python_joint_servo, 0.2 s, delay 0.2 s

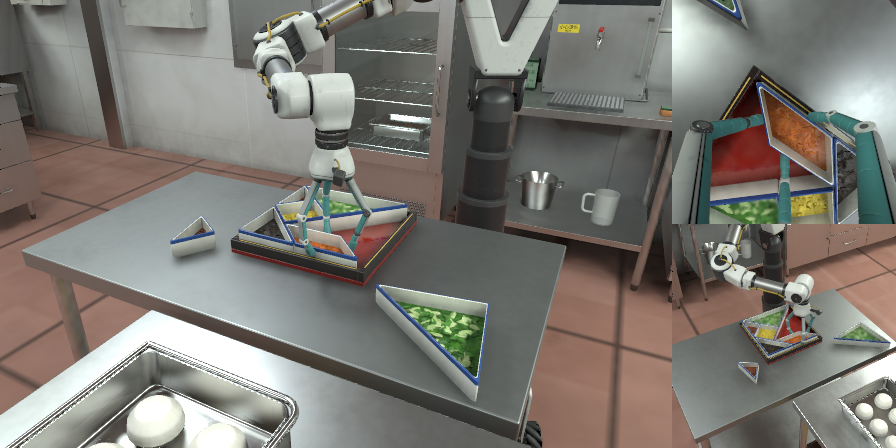R joints 36 61 -44 89 -114 86 -56, 484 -389 48, 0 -1 -100, -27 -96 1, 72, tips 0 -38 199, 40 25 200, -36 23 199. Torso joints 447. Base. Camera 1389 -301 531, -90 -8 -44, -8 100 -1
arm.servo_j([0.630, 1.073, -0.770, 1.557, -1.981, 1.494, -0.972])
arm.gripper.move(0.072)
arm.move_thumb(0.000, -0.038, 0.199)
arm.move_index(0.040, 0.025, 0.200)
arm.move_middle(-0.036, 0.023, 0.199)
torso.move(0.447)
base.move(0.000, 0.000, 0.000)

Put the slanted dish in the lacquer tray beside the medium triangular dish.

arm.servo_j([0.630, 1.071, -0.772, 1.554, -1.983, 1.492, -0.972])
arm.gripper.move(0.078)
arm.move_thumb(0.000, -0.041, 0.199)
arm.move_index(0.043, 0.026, 0.200)
arm.move_middle(-0.038, 0.024, 0.199)
